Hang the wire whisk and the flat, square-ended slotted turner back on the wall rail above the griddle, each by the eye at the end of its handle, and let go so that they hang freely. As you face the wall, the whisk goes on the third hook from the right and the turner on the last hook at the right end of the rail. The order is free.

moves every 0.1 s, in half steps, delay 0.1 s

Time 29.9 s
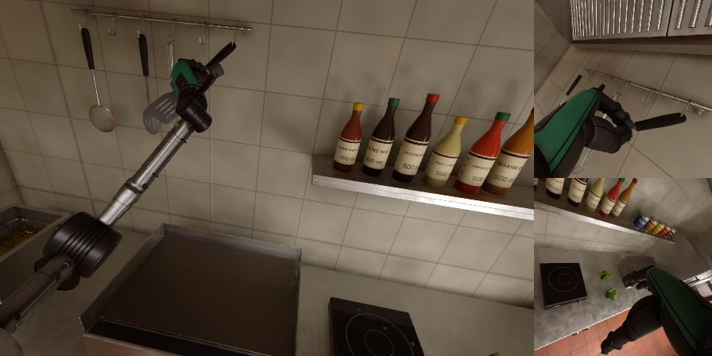C527 R574530284505600503581495559096t515488623i521606624m504606625r487607622l472604602e516540218 L458522441523496597582554483000t515462624i524449625m507446625r490458556l478458551e426592339

L522540526529490484500
L520534529524490485500
L512526528510500485500
L504518527498512484500
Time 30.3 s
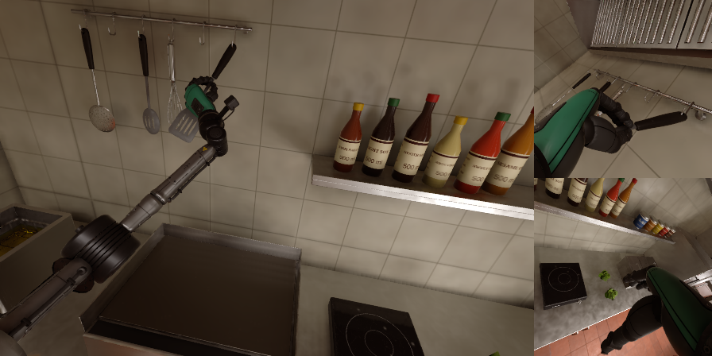C527 R574530284505600503581495559096t515488623i521606624m504606625r487607622l472604602e516540218 L463529447514473595589547500000t515462624i524449625m507446625r490458556l478458551e437589337

L500514524489516482500
L502508516484514484500
L501506508487508490500
L501502504
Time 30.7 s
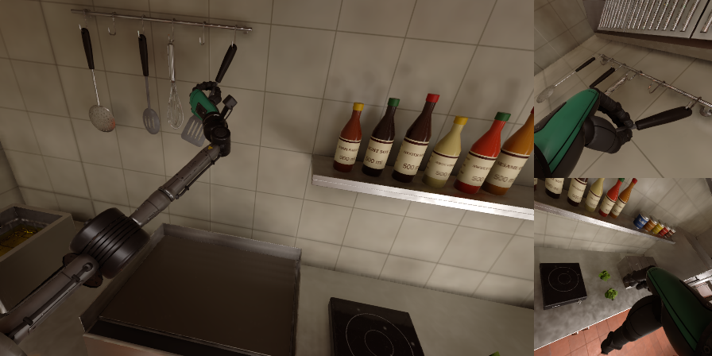C527 R574530284505600503581495559096t515488623i521606624m504606625r487607622l472604602e516540218 L465532452520475595593535490000t515462624i524449625m507445626r490458556l478458551e441585335

hold
L500502502
Lt501490496i498504498m499507496r500499500
Lt501490497
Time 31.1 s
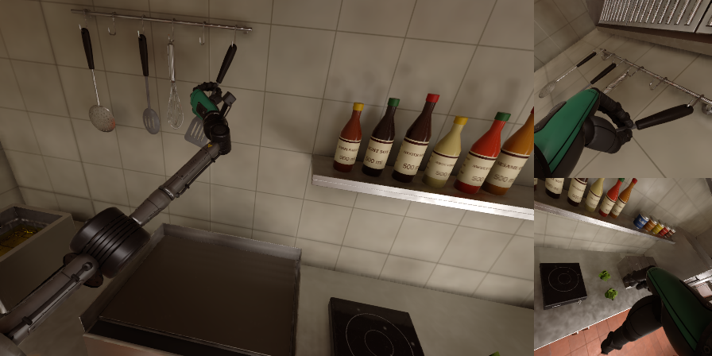C527 R574530284505600503581495559096t515488623i521606624m504606625r487607622l472604602e516540218 L465533452521477595593534488000t515462624i524449625m507445626r490458556l478458551e441584335

Lt501495498i499502499m500504498
Lt500499500i501500500m501500500r500501500
Lt500501500i501499500m500499500
Li500498501m500498500
Lt500501499i500497500m500498499
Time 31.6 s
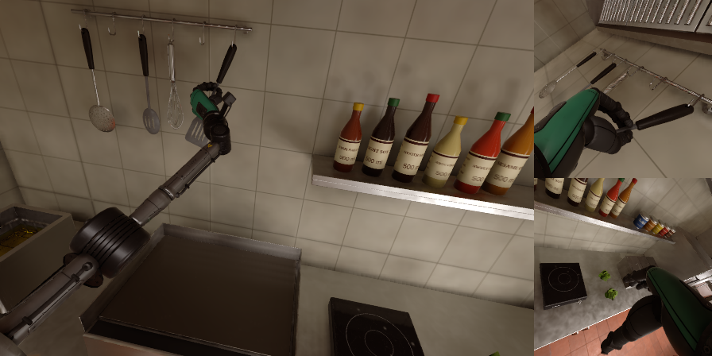C527 R574530284505600503581495559096t515488623i521606624m504606625r487607622l472604602e516540218 L465533452520478595593534488003t515464624i524449625m507444627r490458556l478458551e441584335

Lt500502499i500497500m500498499
Lt500509500i500489500m500491499r500501503l500501503
Lt500514501i500483501m499487500
Lt500517501i500480501m499483500r500501507l501502506
